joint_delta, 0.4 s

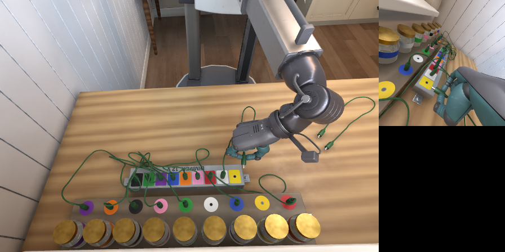R joints -15 84 239 -36 -91 104, 770 72 58, 4 0 -100, 5 -100 0, 0, tips 19 37 103, 19 59 105, 7 33 70, -8 29 64, -17 31 56. Torso joints 609. Base. Camera 1026 -17 582, -55 -11 -83, -12 99 -5

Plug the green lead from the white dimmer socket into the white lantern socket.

R514510487492564313500t500506496i501493496m500500499r500500499l500500501
